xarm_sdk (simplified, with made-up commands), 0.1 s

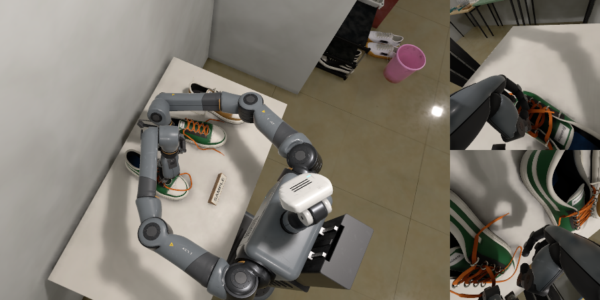R 509 -81 100, -56 71 -42, -20 -61 -76, 4, tips 17 32 108, 25 61 109, 6 44 75, -13 41 66. L 522 -6 110, 36 5 -93, 79 -54 28, 0, tips 17 -39 108, 24 -51 109, 6 -45 63, -14 -43 56. Base. Camera 238 274 1452, 8 -35 -93, -86 -50 11
right.set_servo_cartesian([509.1, -81.2, 100.0, -119.1, 29.1, 23.2])
right.set_gripper_position(34)
right.move_thumb(17.4, 31.7, 107.7)
right.move_index(25.2, 60.6, 109.2)
right.move_middle(5.6, 43.5, 75.1)
right.move_ring(-13.1, 40.6, 66.5)
left.set_servo_cartesian([521.5, -5.7, 109.8, 163.3, -13.9, 59.8])
left.set_gripper_position(0)
left.move_thumb(17.0, -39.1, 108.4)
left.move_index(24.2, -50.7, 109.3)
left.move_middle(5.6, -45.1, 63.3)
left.move_ring(-13.5, -42.7, 56.2)
base.move(0.0, 0.0, 0.0)

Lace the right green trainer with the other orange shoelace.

right.set_gripper_position(36)
right.move_thumb(17.4, 31.1, 107.9)
right.move_index(25.0, 60.9, 109.1)
right.move_middle(5.6, 42.9, 74.6)
right.move_ring(-13.5, 40.4, 65.7)
left.set_servo_cartesian([525.2, -5.7, 98.3, 159.7, -19.3, 60.8])
left.move_thumb(18.2, -44.9, 105.5)
left.move_index(24.3, -45.4, 106.1)
left.move_middle(5.6, -45.1, 63.2)
left.move_ring(-13.4, -42.7, 56.2)
